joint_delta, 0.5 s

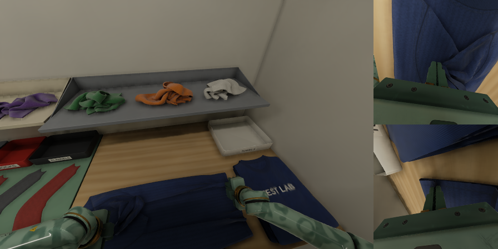R joints 15 47 -55 118 21 -69 -14, 402 -199 29, 61 12 -78, -77 -16 -62, 3. L joints 13 69 -61 138 58 -89 17, 219 279 44, 8 1 -100, 98 20 8, 1. Torso joints 393. Base. Head 0 40. Camera 133 0 640, 76 0 -64, 0 -100 0

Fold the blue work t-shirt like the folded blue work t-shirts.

R486502500502470515508502 L475496487501456511512499 B500500500
